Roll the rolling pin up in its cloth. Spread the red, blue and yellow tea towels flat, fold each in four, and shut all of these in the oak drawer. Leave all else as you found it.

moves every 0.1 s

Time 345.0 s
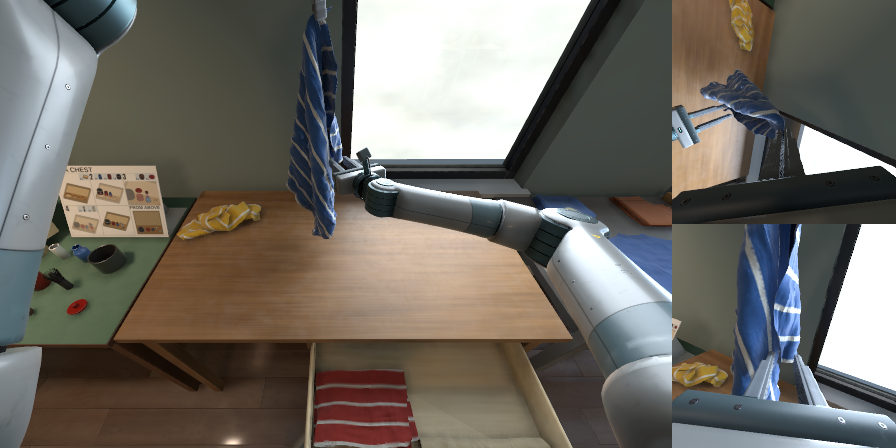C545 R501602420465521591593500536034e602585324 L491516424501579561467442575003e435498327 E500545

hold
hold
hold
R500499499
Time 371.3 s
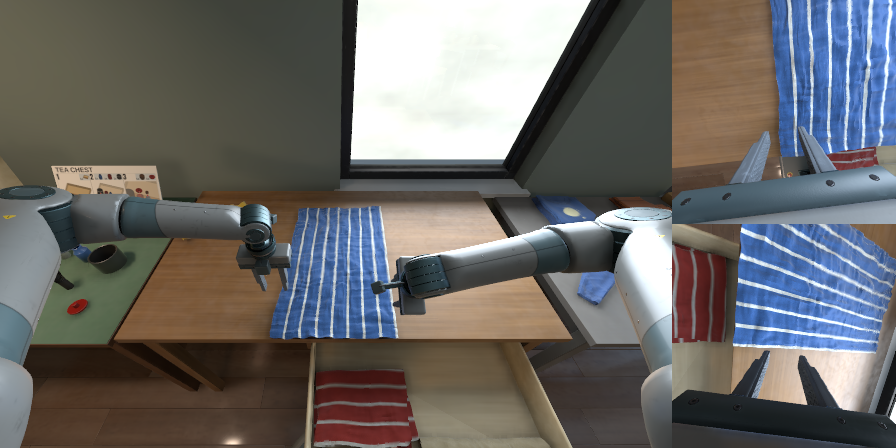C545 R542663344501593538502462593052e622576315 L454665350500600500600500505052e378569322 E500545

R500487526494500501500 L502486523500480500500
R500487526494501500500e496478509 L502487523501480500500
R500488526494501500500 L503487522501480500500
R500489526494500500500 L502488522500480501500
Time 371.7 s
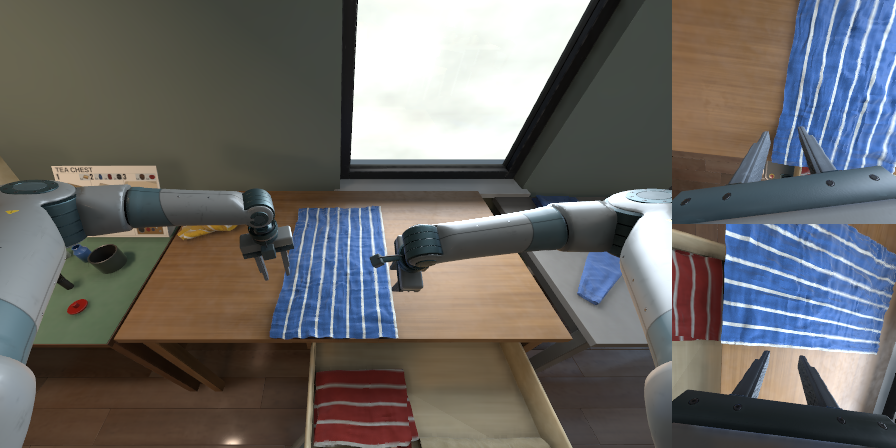C545 R542659353501595531502469595052e621569317 L454661359500600500596500529052e380568324 E500545

R500490525494500500500 L501489521500479500500
R500490525494500500500 L502489521500480500500
R500490525494501500500 L502490521501480500500
R499490525494501500500 L502490521501480500500
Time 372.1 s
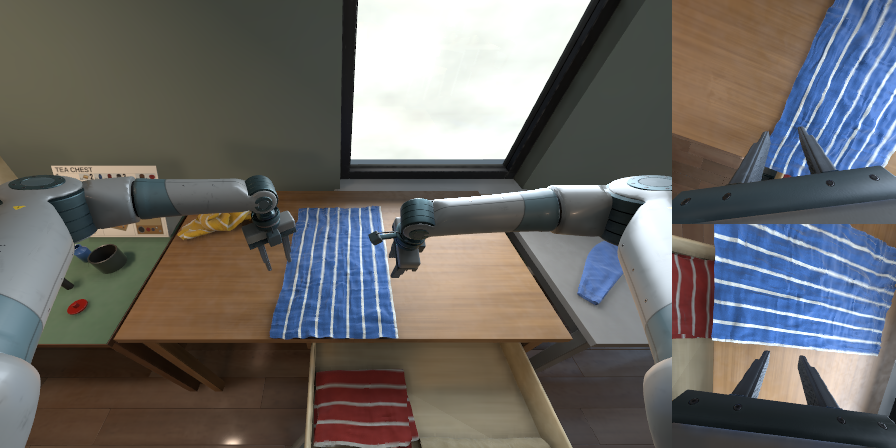C545 R542656362501597523503477597052e619565320 L455657366500600500586500551052e383567326 E500545

R500492524495500500500 L501491521500480500500
R500492524495500500500 L501491521500480500500
R500492524496500500500 L502491520500480500500e513496508
R500492524496501500500 L502491520501480500500
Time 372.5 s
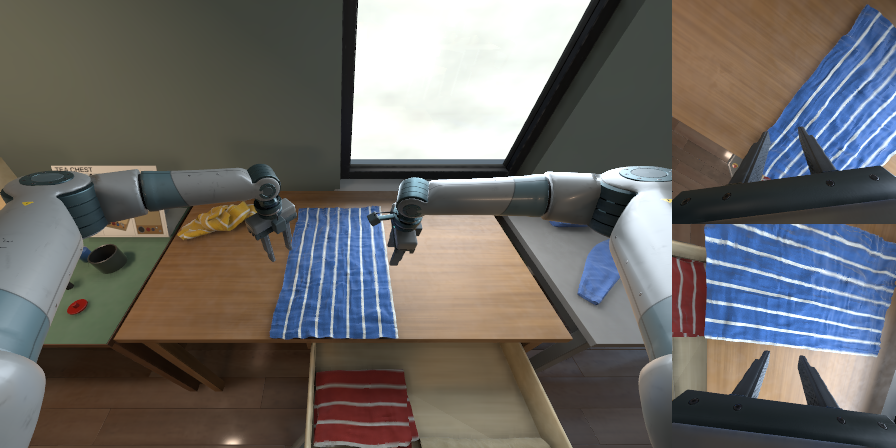C545 R542654371501599517503483598052e615562322 L456654374500600500571500570052e386566328 E500545

R500493523496501500500 L502492520501480501500
R500493523495500501500 L502492520500480500500
R500493523495500501500 L502492520500480500500
R500494523496500500500e484496509 L501492520500479500500
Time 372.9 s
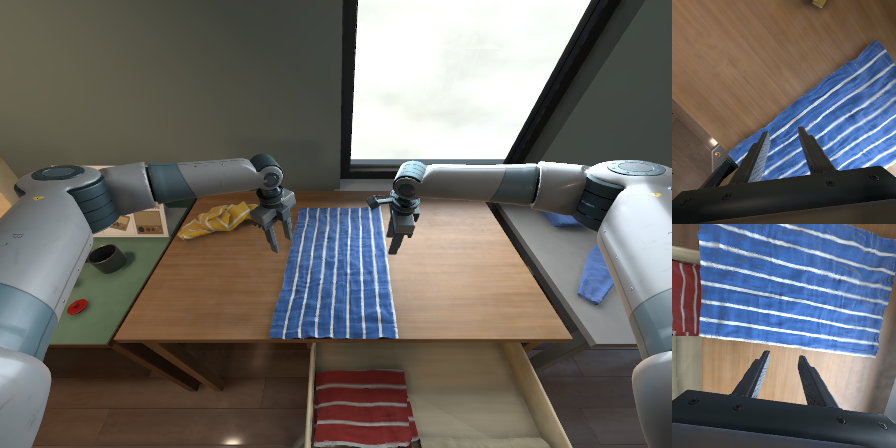C545 R543652379500599511504489599052e611561325 L456652381500600499552500585052e390565330 E500545

R500494522496501500500 L501493520501479500500
R500494522496501500500 L502493519501480500500
R500494522496500500500 L501493519500480500500
R500495521496500500500 L501494518500480500500
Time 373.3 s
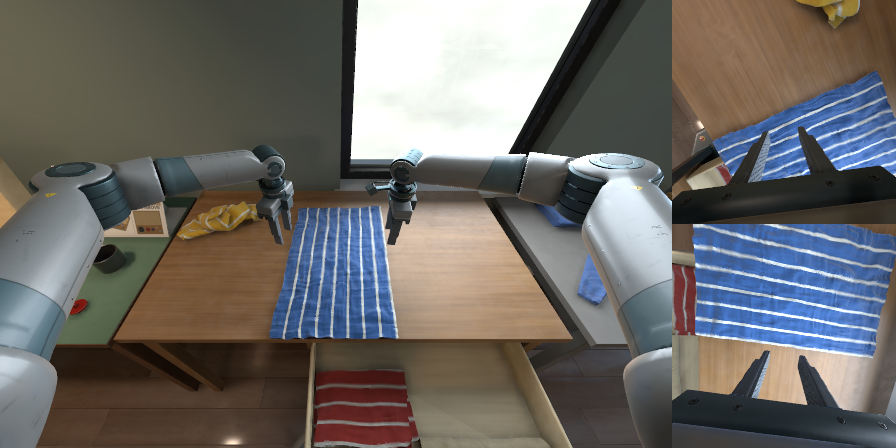C545 R543650387500600505504495600052e605560328 L457650388500600500529500596052e394565332 E500545

R500495520496500500500 L502494518500480500500
R500496519496501500500 L501495517501482500500
R500496515497501500500 L501496514501485500500e514499506
R500497511498500500500 L501497510501489501500e514498506
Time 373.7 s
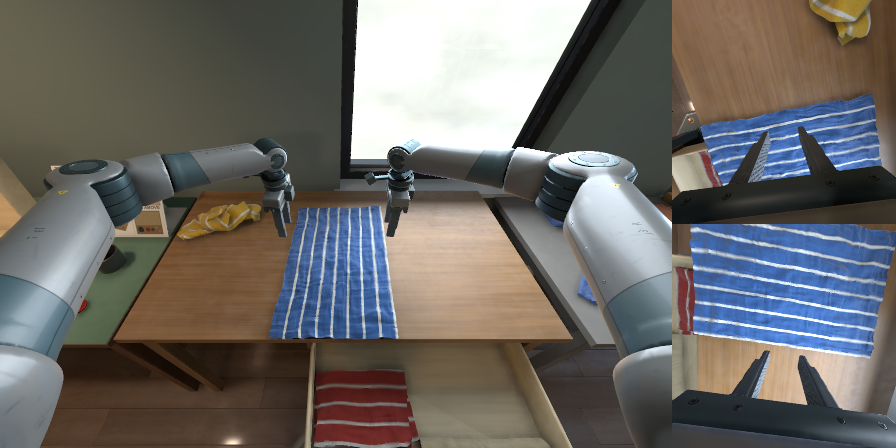C545 R543649394500600500505500600052e599561331 L458649394500600500509500600052e398565333 E500545

R499498506499500500500 L501498505500493500500
hold
L500499499500499500500
hold
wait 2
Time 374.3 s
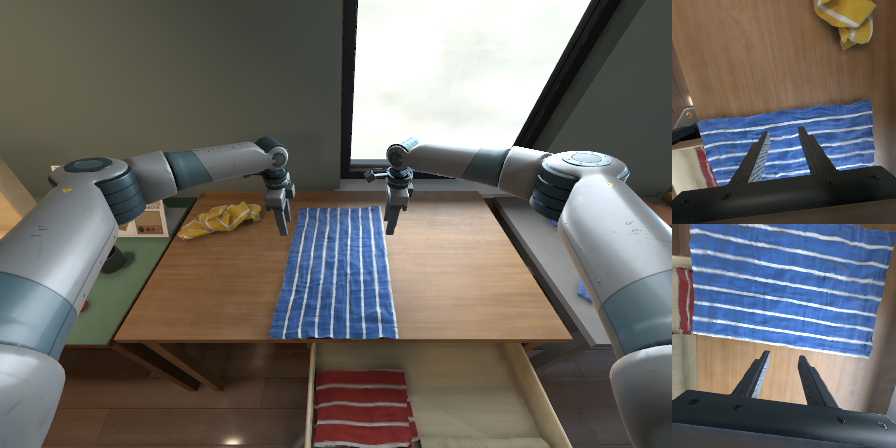C545 R543649395500600500505500600052e597561332 L458649395500600500505500600052e400564334 E500545

hold
R500502499e496504502 L500502499e504505501
R500508499e496510502 L500508499e504511501
R500516499e496518502 L500516499e504519501
R500523499e496526501 L500523499e504526501
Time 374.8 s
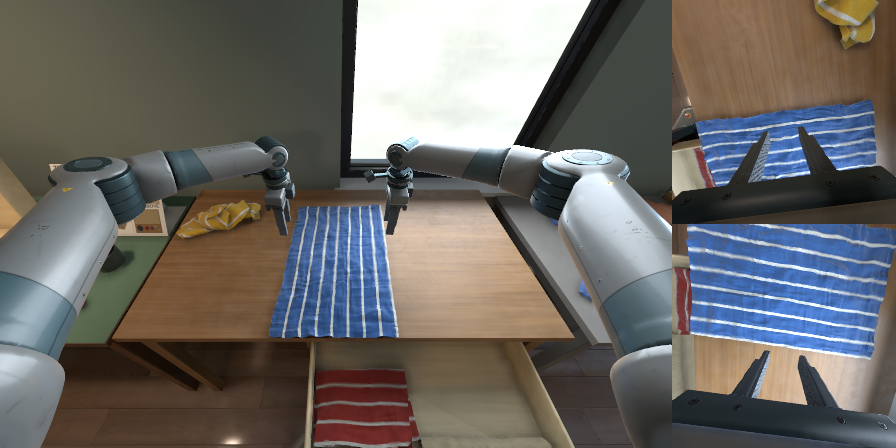C545 R543649395500600500505500600052e597561332 L458648395500600500505500600052e400564334 E500545

R500530499e495531501 L500530499e504530501
R500532498e495533501 L500532499e504532501
R500531498e496533501 L500531498e504532501
R500528498e496531501 L500528498e503531501
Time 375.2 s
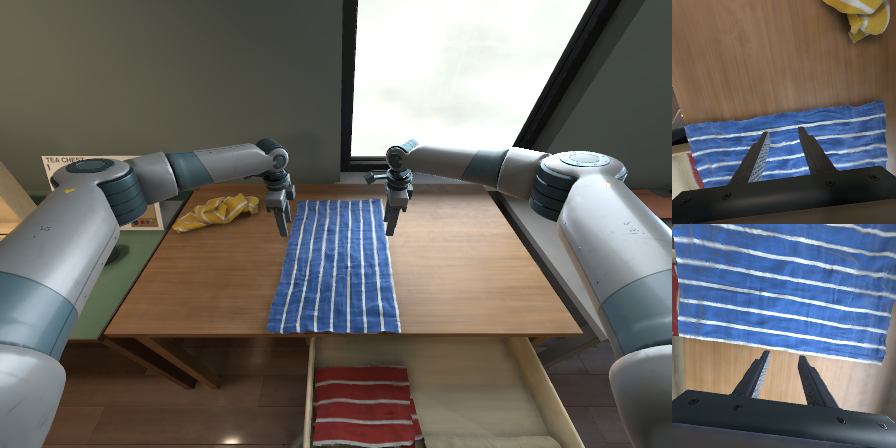C545 R543650395500600500505500600052e597562332 L458650395500600500505500600052e400564334 E500545

R500527499e496531501 L500527498e503531501
R500527499e496531501 L500527499e504531501
R500526499e496530501 L500526499e504530501
R500525499e496528501 L500524499e504528501
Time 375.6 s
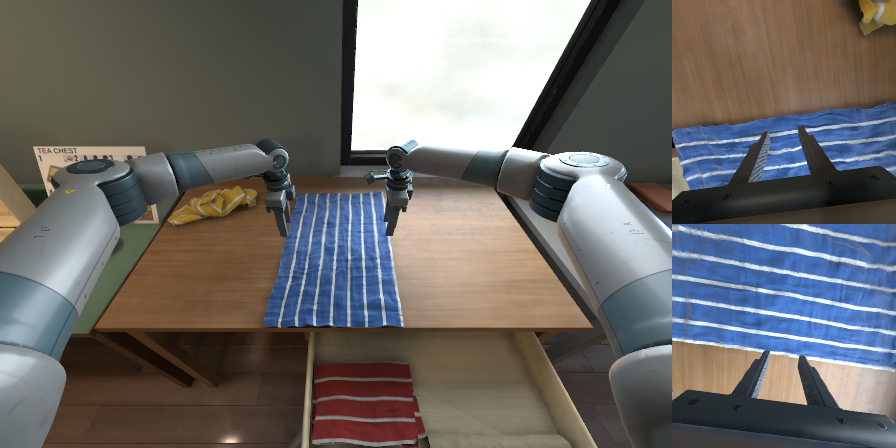C545 R543650395500600500505500600052e597562332 L458650395500600500505500600052e400565334 E500545

R500524499e496527501 L500523499e503526501
R500525499e496528501 L500524499e503527501
R500525498e497529501 L500525499e503528501
R500521499e497527501 L500522499e503527501
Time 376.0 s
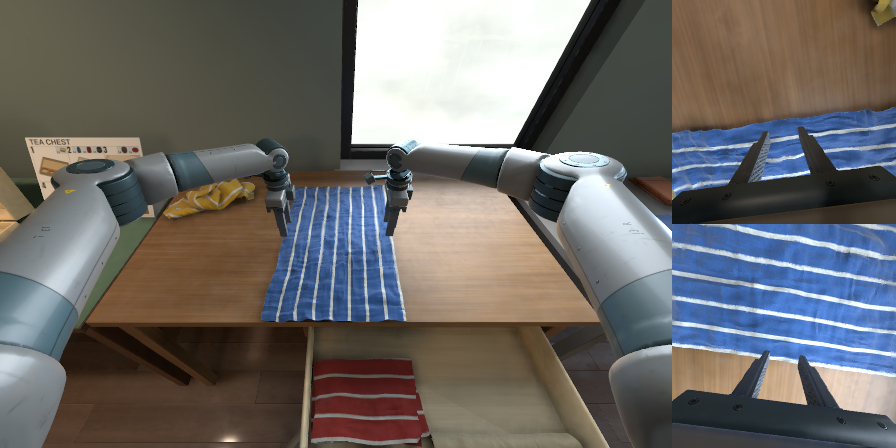C545 R543650395500600500505500600052e597562332 L458650395500600500505500600052e400565334 E500545

R500515499e497521501 L500516499e502521501
R500507499
hold
hold
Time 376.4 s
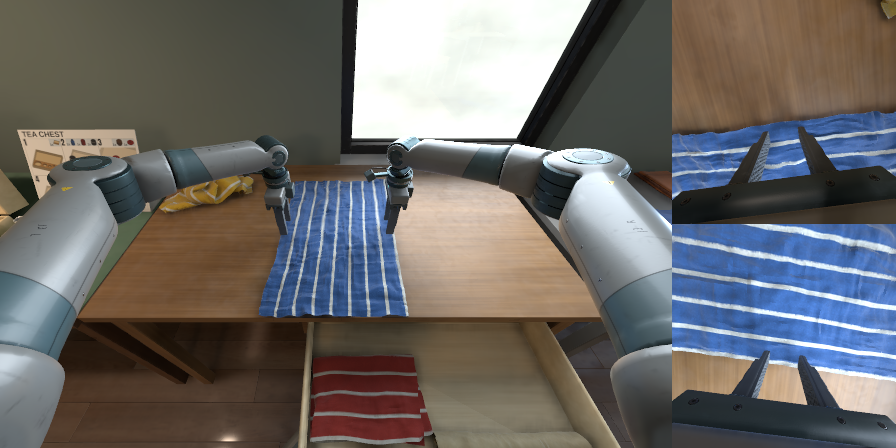C545 R543648395500600500505500600052e597560332 L458648395500600500505500600052e400563334 E500545

hold
hold
L500500499
hold
R500501499 L500502498
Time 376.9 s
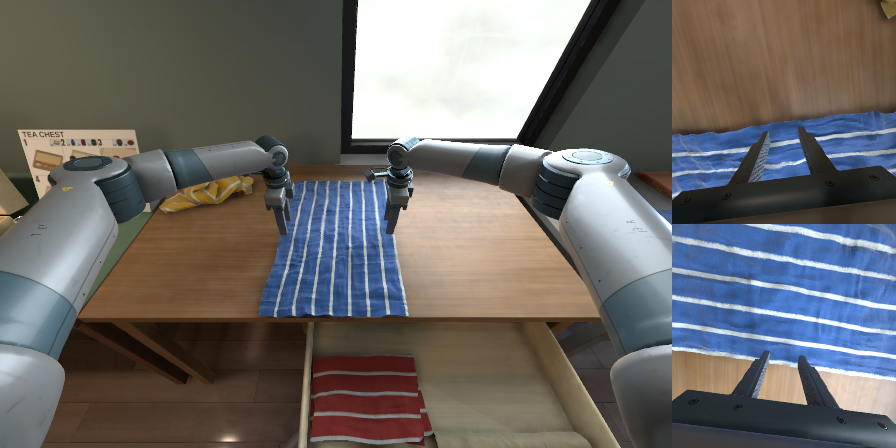C545 R543648395500600500505500600052e597560332 L458648395500600500505500600052e400563334 E500545

R500505499 L500505498
R500511499 L501511498
R499517499 L501517499
R499518499 L501520499
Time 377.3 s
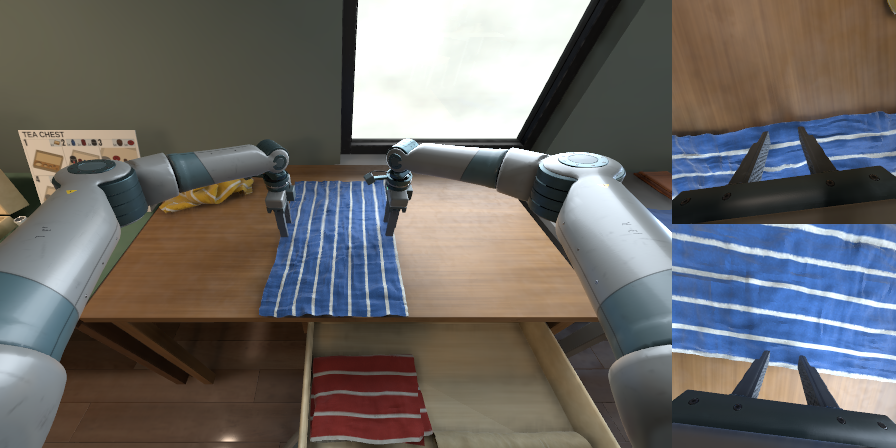C545 R543652395500600500505500600052e596562332 L458651395500600500505500600052e401565334 E500545

R499516499 L501517499
R500511499 L501511498
L500506498
hold
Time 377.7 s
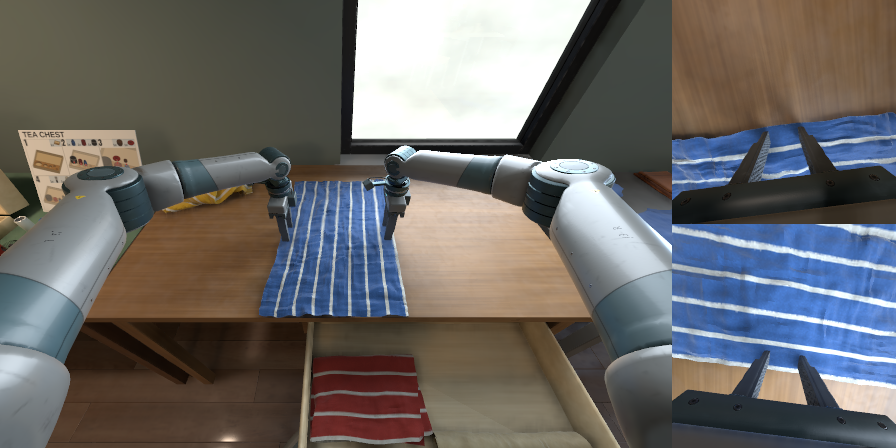C545 R542656396500600500505500600052e595565332 L458656395500600500505500600052e402568334 E500545

hold
R500502499500500500490 L500503499500500500490
R500502499500500500490 L500503499500500500490
R500502499500500500490 L499503499500500500490
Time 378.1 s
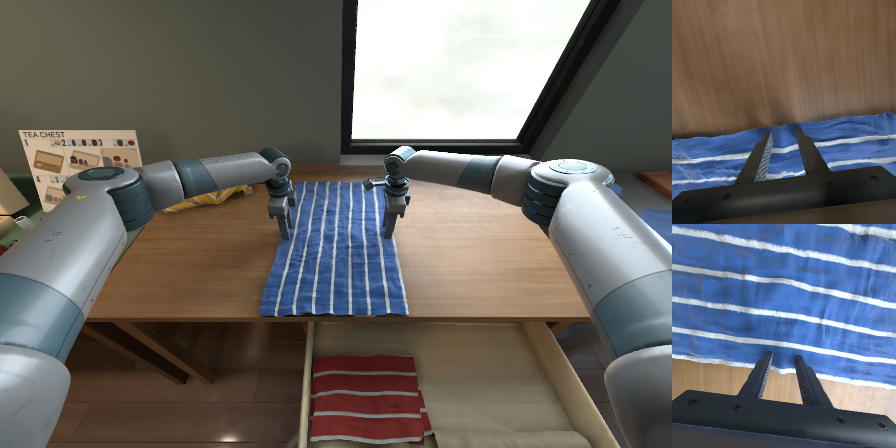C545 R542656396500600500505500600042e595565333 L458656396500600500505500600043e402568335 E500545

R500502499500500500490 L499503499500500500490
R500502499500500500490 L499503498500500500490
R500502498500500500490 L499503498500500500490
R501502498500500500490 L500503498500500500490
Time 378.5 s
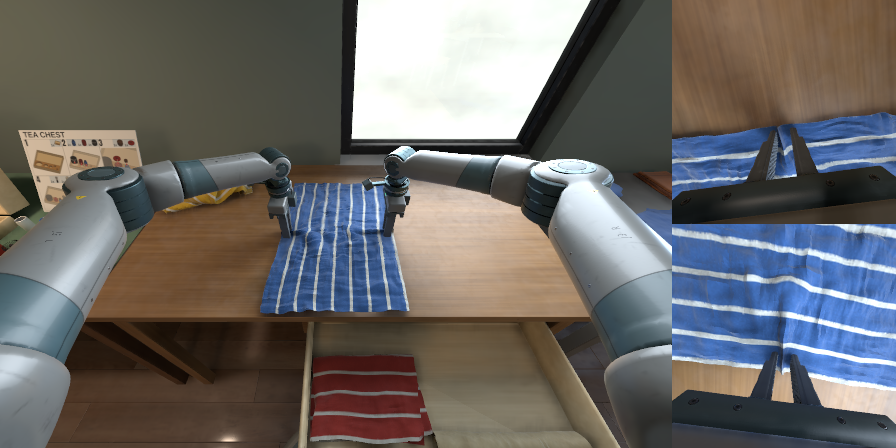C545 R542656396500600500505500600023e595565333 L458656396500600500505500600024e402568335 E500545

R501502498500500500490 L500503499500500500490
R501502499500500500492 L500503499500500500490
R500502499500500500493 L499503499500500500493
L499503499500499500494
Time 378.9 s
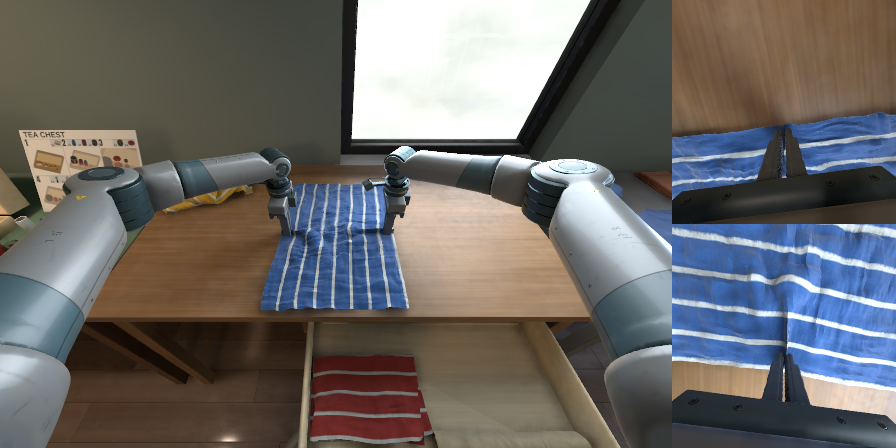C545 R542656396500600500505500600004e595565333 L458656396500600500505500600006e402568335 E500545

L499503499
hold
hold
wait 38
R501493498500499500500 L499494500
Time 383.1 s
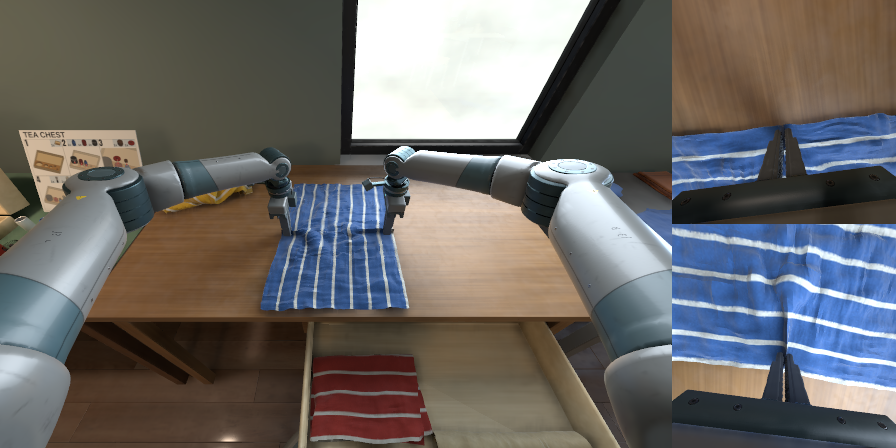C545 R542656396500600500505500600004e595565333 L458656396500600500504500600006e402568335 E500545

R501483498 L499483500500499500500
R501467497500498500495 L499467501500498499495
R502454496500497501500e507475500 L499453500500497499500e498475503
R502444496e508470499 L499445499
